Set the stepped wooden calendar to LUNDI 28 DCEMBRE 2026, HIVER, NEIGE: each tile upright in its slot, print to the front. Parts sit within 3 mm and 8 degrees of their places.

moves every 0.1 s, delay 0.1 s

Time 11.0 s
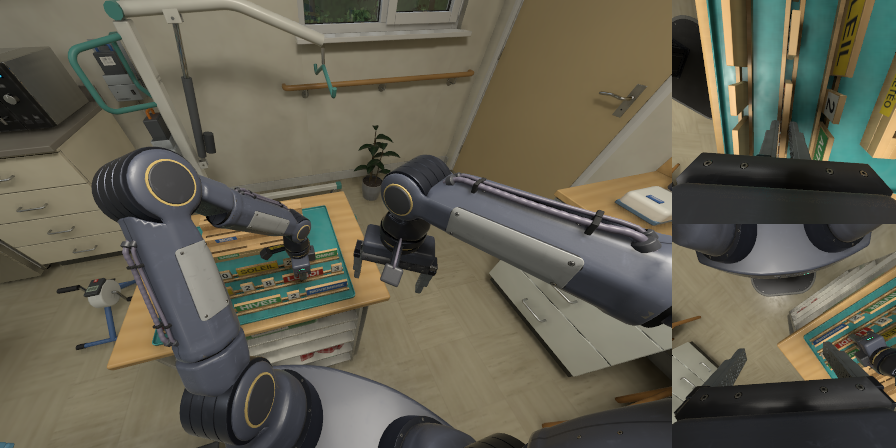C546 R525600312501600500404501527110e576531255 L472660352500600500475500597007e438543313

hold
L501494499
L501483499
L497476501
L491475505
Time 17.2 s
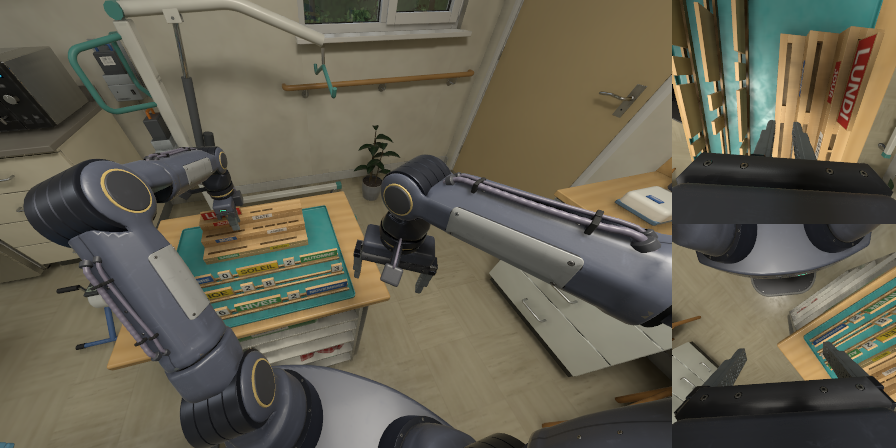C546 R525600312501600500404501527110e576531255 L424633376499600501474499597024e425542304

L540512460
L539512461
L540512462
L540512461
L540513461
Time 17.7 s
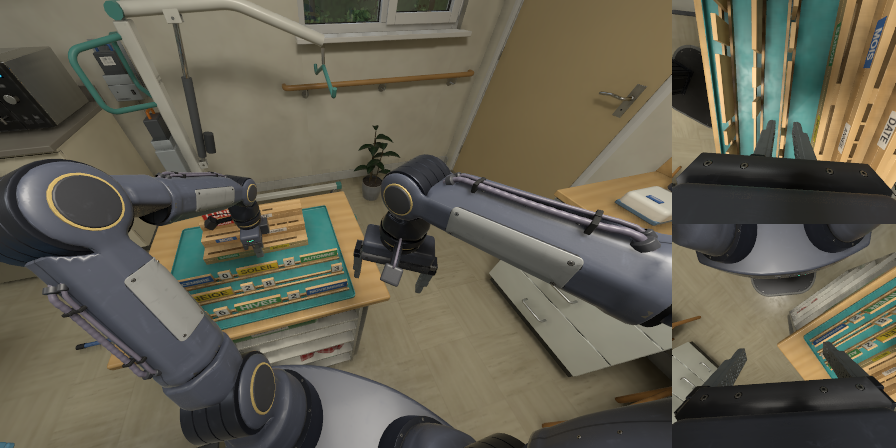C546 R525600313501600500404501527110e576531255 L445640355500600500474499597024e428536293

L540513461
L539512463
L535512466
L527512473
L517511482
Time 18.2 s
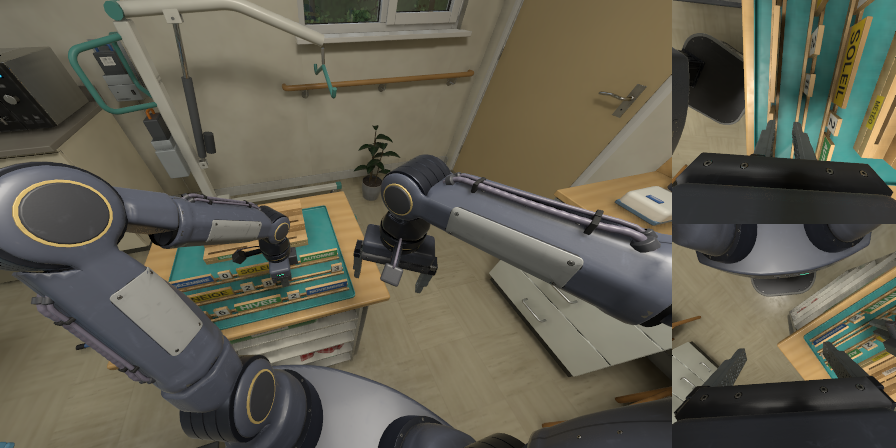C546 R525600313501600500404501527110e576531255 L465647337499600500475499597024e431534291

L508509492
L503508497
L500507499
L499504499
hold
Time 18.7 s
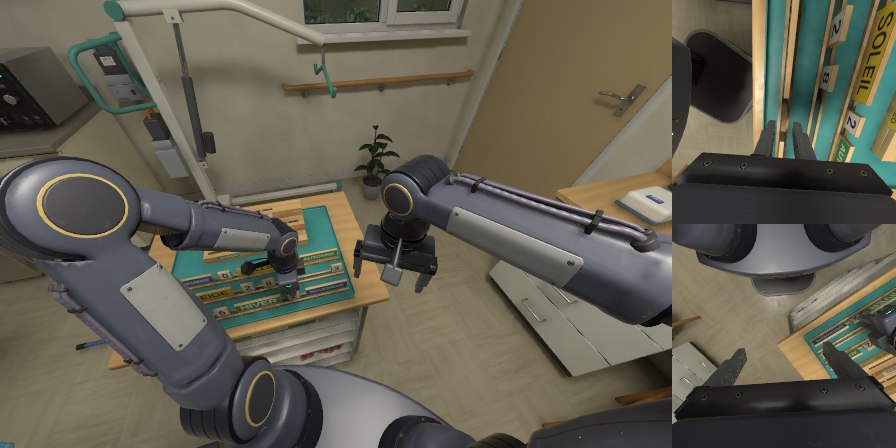C546 R525600313501600500404501527110e576531255 L467651335500600500475500597024e432535295

L500500499
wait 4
L500500500
hold
hold
L500499499
hold
L500500499
L500505499
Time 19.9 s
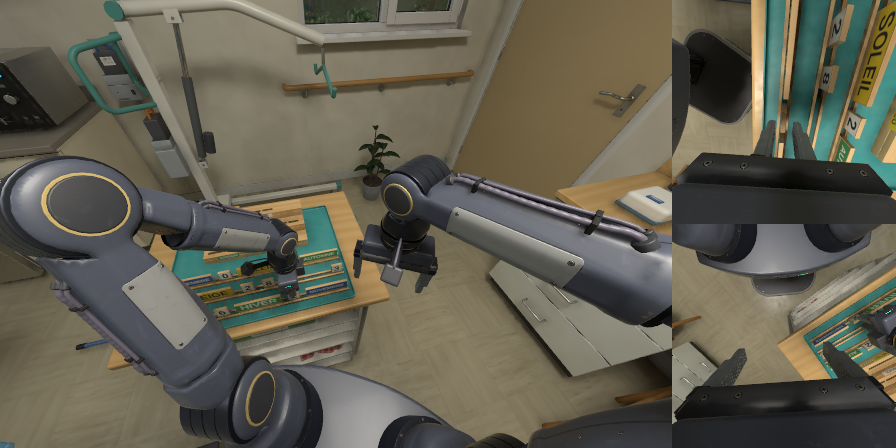C546 R525600313501600500404501527110e576531255 L467651335500600500475500597024e432535295

L500510499e499505511
L500515499
L500517499
L501514499
L500508499
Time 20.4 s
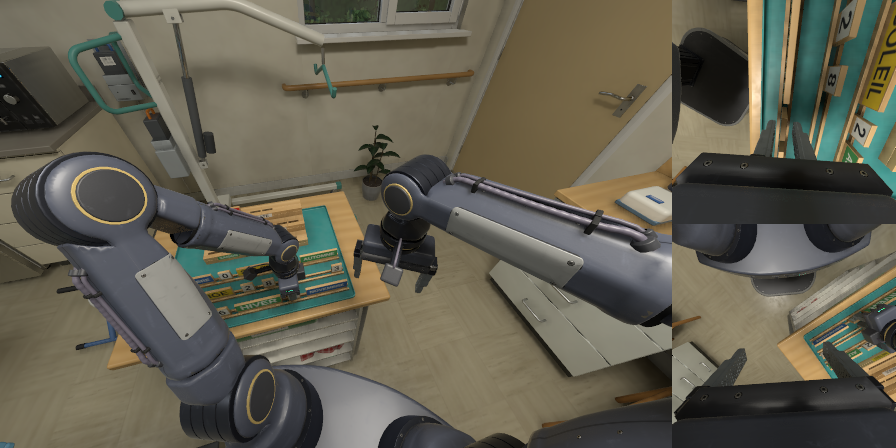C546 R525600313501600500404501527110e576531255 L467659335500600500475500597024e433538302

L500503499
L500501499
hold
L500499499500500500476
hold
hold
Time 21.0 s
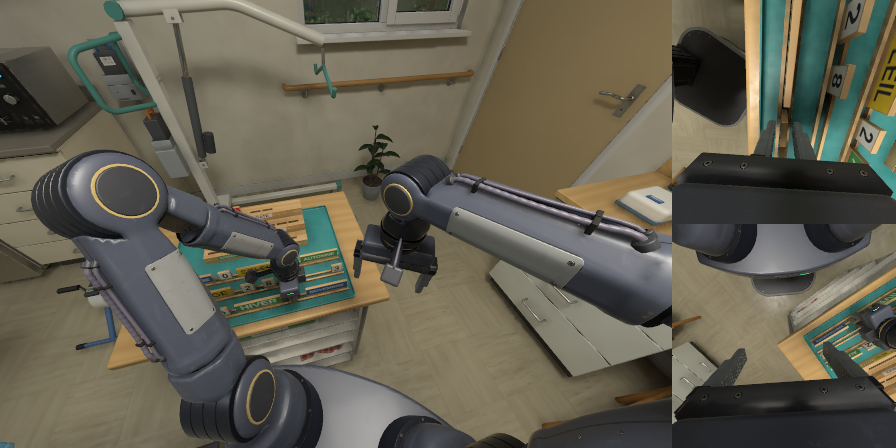C546 R525600313501600500404501527110e576531255 L467660335500600500475500597024e433538303

hold
hold
hold
L500498499
L500492499
L500485500
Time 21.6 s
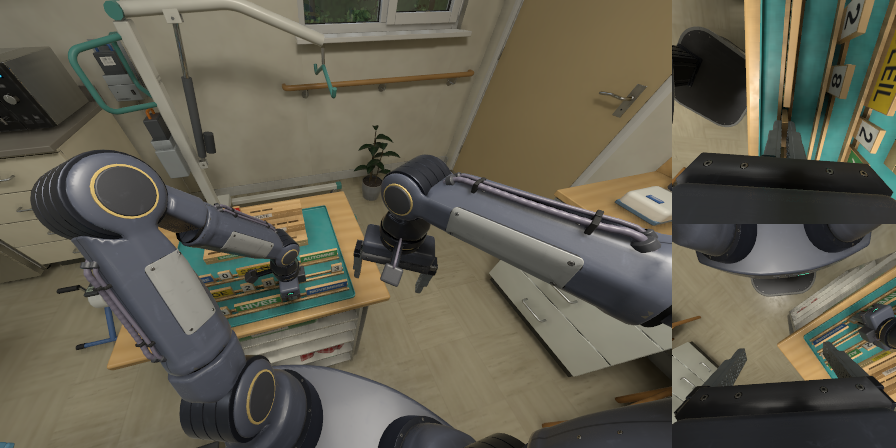C546 R525600313501600500404501527110e576531255 L466660335500600500475500597007e433538302

L499481502
L497480505
L491481516
L484483527
L478485536
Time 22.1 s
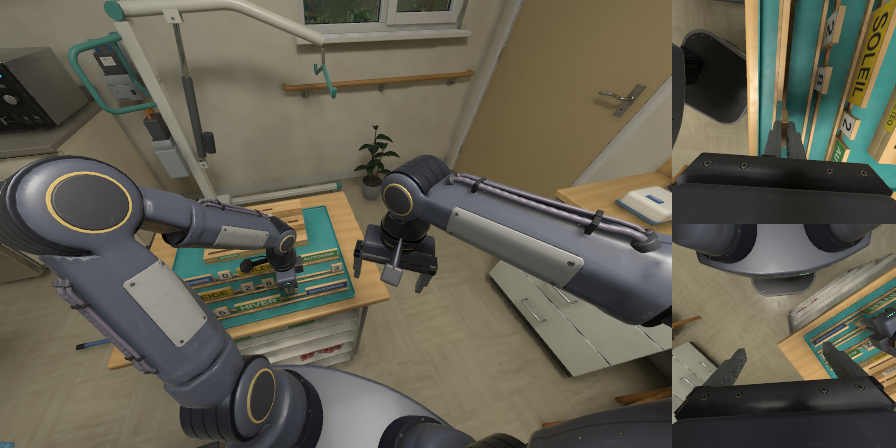C546 R525600313501600500404501527110e576531255 L464650340500600500475500597007e430536296

L475485543
L475485544
L474485544
L474486544
L475487543
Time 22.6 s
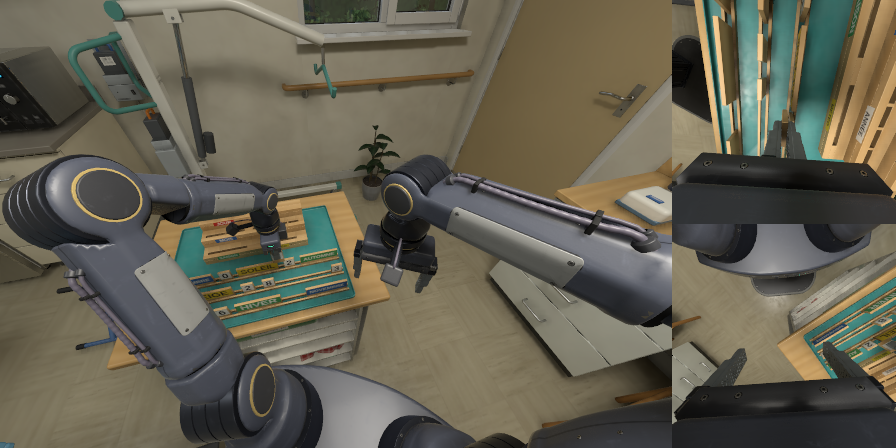C546 R525600313501600500404501527110e576531255 L450642364500600499474501597007e428540304

L474487544
L475487544
L475488544
L474488545
L474489544
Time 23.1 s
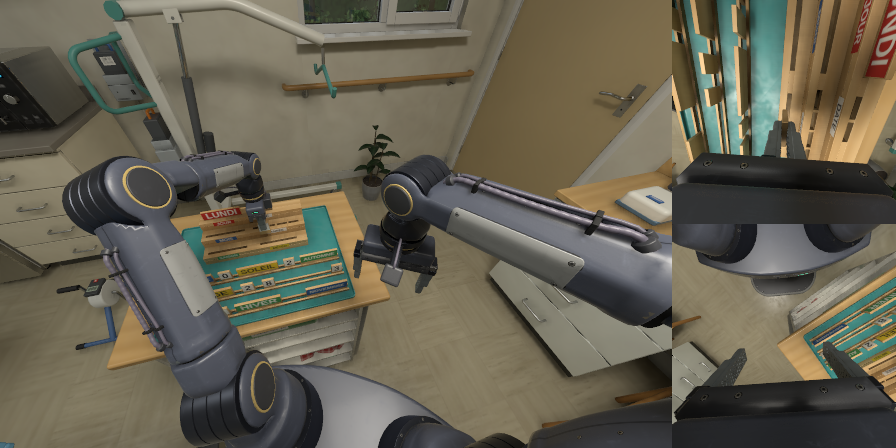C546 R525600312501600500404501527110e576531254 L436636388500600499475501597007e427550317

L475489542
L480491535
L486493526
L492495514
L497497505
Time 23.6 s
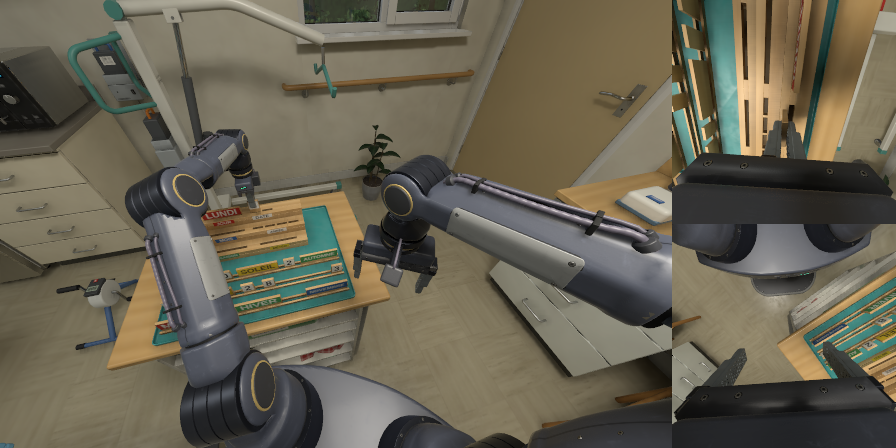C546 R525600312501600500404501527110e576531254 L425632407500600500475500597007e428562330

L500500500
L501503499
hold
hold
hold
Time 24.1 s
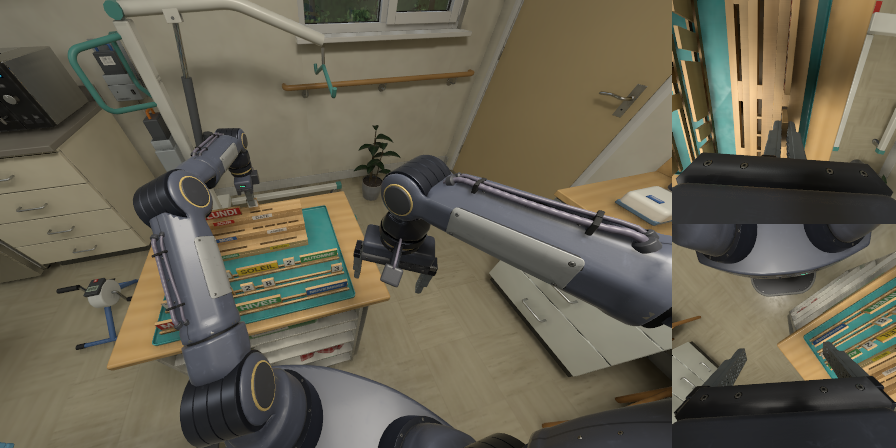C546 R525600312501600500404501527110e576531254 L425632408500600500475500597007e428563330

hold
hold
L501499498
hold
hold
L501498499
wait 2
L500501499
L500504500
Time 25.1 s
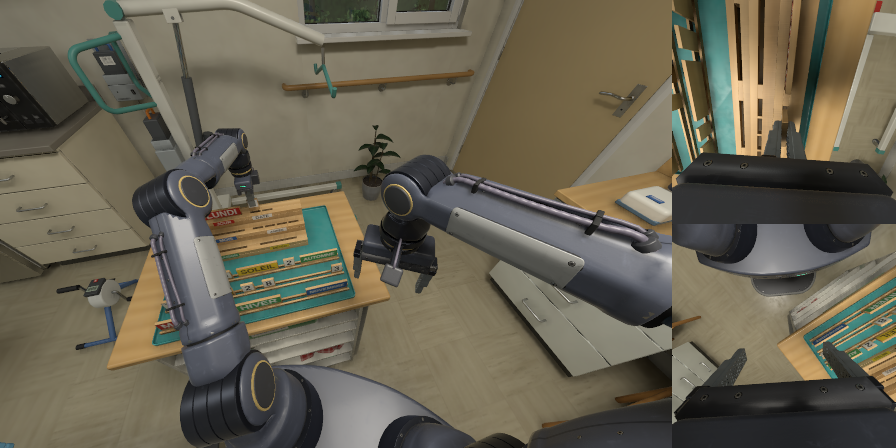C546 R525600312501600500404501527110e576531254 L425633408500600500475500597007e428562330

L500508500
L500510499
L500510498
L501509499
L501505499
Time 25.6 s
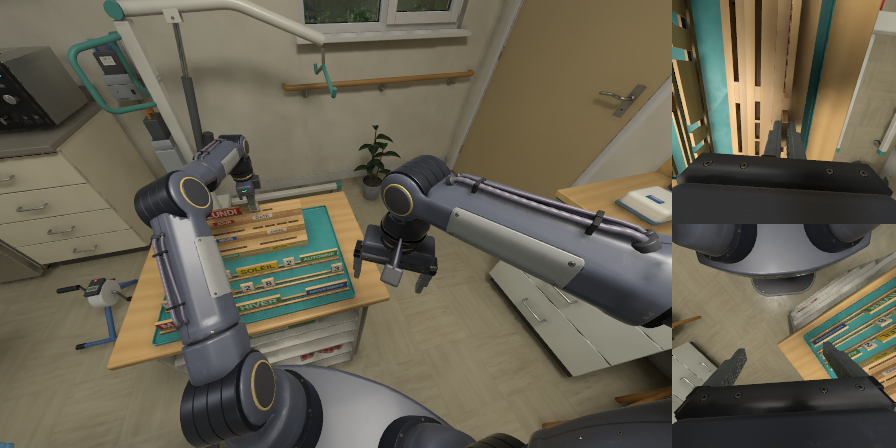C546 R525600312501600500404501527110e576531254 L425638408500600500475500597007e427564331

hold
hold
L501499499500500500517
hold
hold
hold
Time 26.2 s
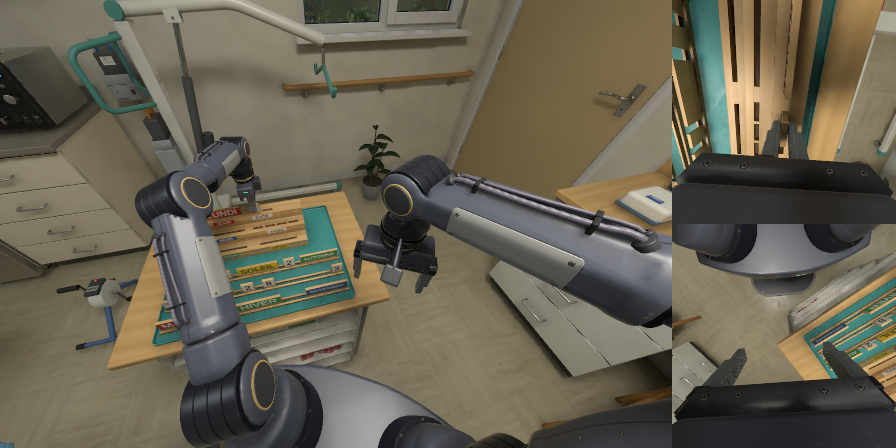C546 R525600312501600500404501527110e576531254 L425638408500600500475500597024e427564331

hold
hold
L500490499
L500474499
L502467495
L505474488
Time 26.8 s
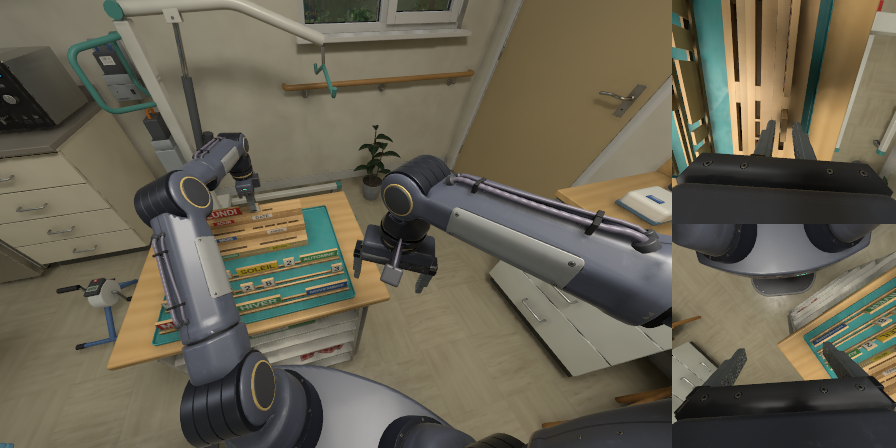C546 R525600312501600500404501527110e576531254 L425631408500600500475500597024e428561329

L508485477
L512494464
L515502455
L516509452
L517513450
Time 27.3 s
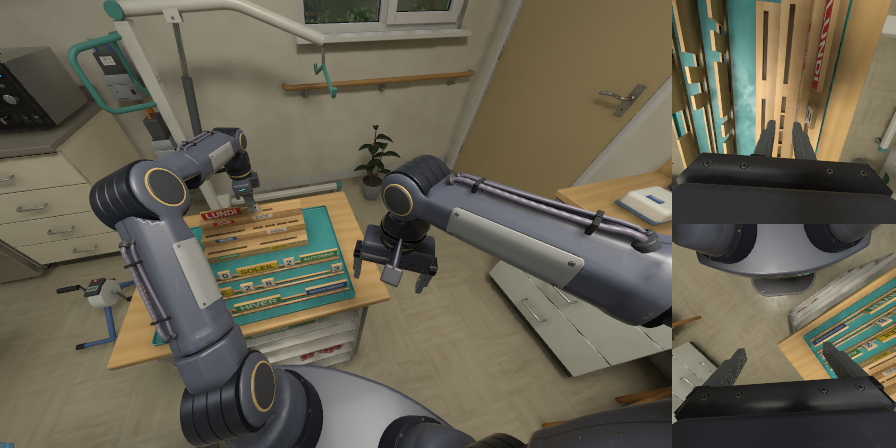C546 R525600312501600500404501527110e576531254 L430628391500600500475499597024e427547313

L517516448
L517518449
L517520449
L517520450
L517520450
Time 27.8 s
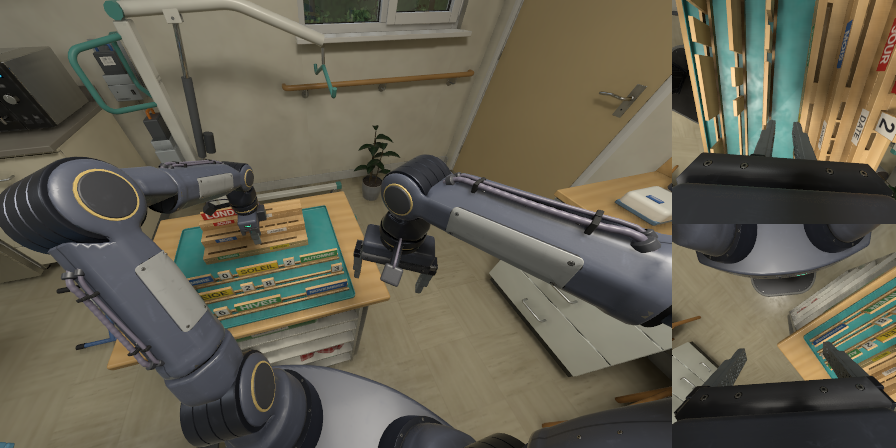C546 R525600312501600500404501527110e576531255 L438636367500600501474499597024e427539299

L515520454
L512520464
L508518477
L504515490
L501512496
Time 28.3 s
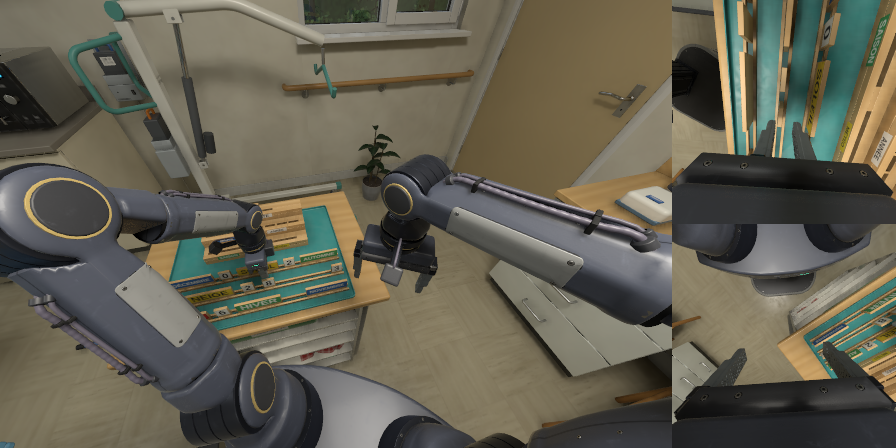C546 R525600313501600500404501527110e576531255 L446648346500600500474500597024e427536292

L500509498
L500504499
hold
hold
L500505500
